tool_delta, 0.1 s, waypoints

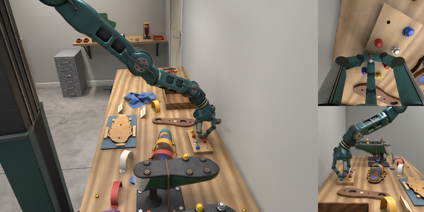R 195 621 875, 0 100 0, -100 0 4, 11, tips 0 -15 152, 12 7 152, -11 6 152. Camera 654, -1 47 88, 100 2 0

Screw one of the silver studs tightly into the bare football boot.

R500500500500499500489t500506498i493495496m507496496
